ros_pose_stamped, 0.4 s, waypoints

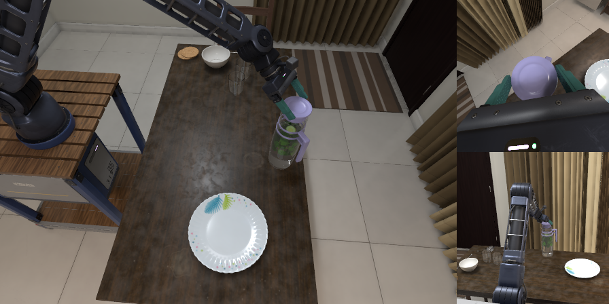R 1074 -95 316, 65 -33 -68, -45 -89 0, 89. Camera 906 -656 878, -4 55 -83, 100 8 0
pose: {position: {x: 1.0744, y: -0.0952, z: 0.3164}, orientation: {x: 0.892, y: -0.214, z: 0.388, w: 0.093}}
gripper: {position: 0.0892}

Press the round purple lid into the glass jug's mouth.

pose: {position: {x: 1.0749, y: -0.0956, z: 0.3101}, orientation: {x: 0.892, y: -0.214, z: 0.388, w: 0.093}}
gripper: {position: 0.0798}
